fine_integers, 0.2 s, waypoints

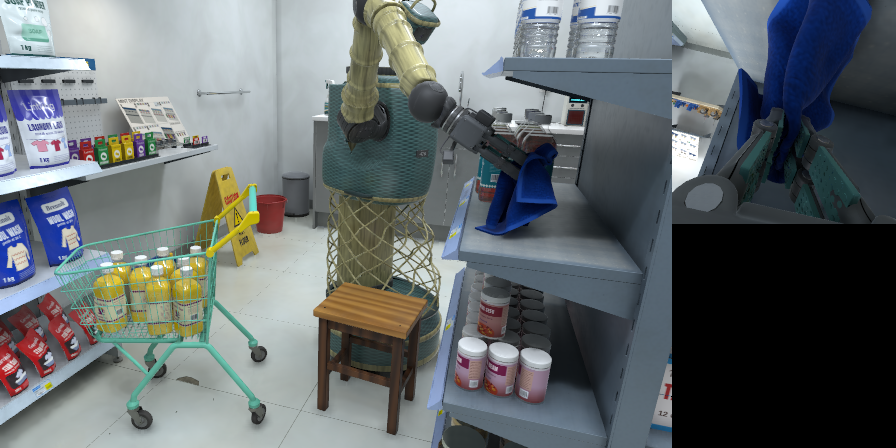R 959 -437 1033, 73 46 -50, -54 84 0, 13. Base. Camera 1576 -1280 1195, -80 52 -29, 54 84 2
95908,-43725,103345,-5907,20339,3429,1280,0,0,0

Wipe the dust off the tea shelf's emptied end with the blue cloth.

99927,-40593,101586,-5800,20286,3360,714,5,1,4
